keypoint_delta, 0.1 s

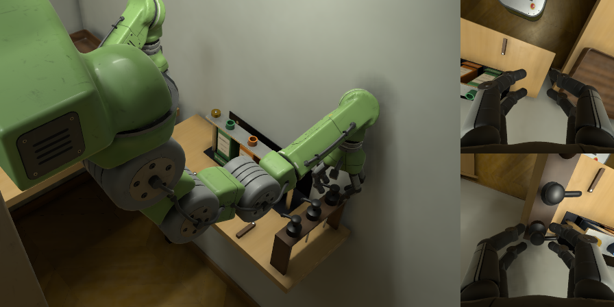R 300 915 808, 0 100 0, -90 0 44, 37, tips 18 -26 147, 18 27 146, -18 27 147, -18 -27 147. L -170 861 1073, 0 100 0, -88 0 48, 36, tips 19 26 146, 18 -25 147, -18 -25 147, -18 25 146. Base. Camera 1089, 3 71 71, 100 -5 0

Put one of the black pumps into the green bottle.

R500522501503500497496500502t500499500i500500500m500500500r500500500 L500500500496500502504500498t500501500i500499501m500500500r500500501 B500500500
